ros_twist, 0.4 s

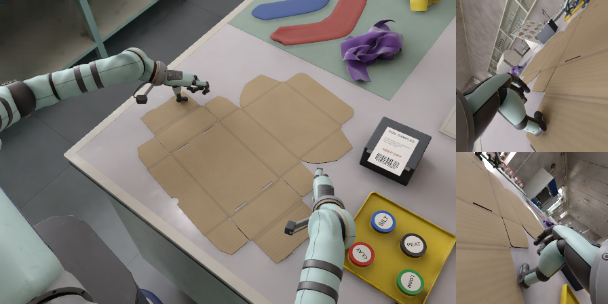R 610 -225 9, 27 21 -94, 74 58 34, 29, tips 13 10 91, 13 67 92, 5 37 62. L 618 207 11, 26 -21 -94, -72 61 -34, 28, tips 12 -11 90, 13 -68 91, 5 -36 62. Base. Camera 140 -480 924, 37 44 -82, 71 -70 -6

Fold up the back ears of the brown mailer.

right_twist: {linear: {x: -0.003, y: 0.018, z: 0.019}, angular: {x: -0.03, y: 0.03, z: 0.24}}
right_gripper: {position: 0.028}
right_thumb: {thumb_x: 0.000, thumb_y: 0.002, thumb_z: -0.002}
right_index: {index_x: 0.000, index_y: 0.000, index_z: 0.000}
right_middle: {middle_x: 0.000, middle_y: 0.000, middle_z: 0.000}
left_twist: {linear: {x: -0.020, y: -0.007, z: 0.019}, angular: {x: 0.03, y: 0.03, z: -0.17}}
left_gripper: {position: 0.030}
left_thumb: {thumb_x: 0.003, thumb_y: 0.001, thumb_z: 0.002}
left_index: {index_x: 0.000, index_y: 0.000, index_z: 0.000}
left_middle: {middle_x: 0.000, middle_y: 0.000, middle_z: 0.000}
cmd_vel: {linear: {x: 0.000, y: 0.000}, angular: {z: 0.000}}
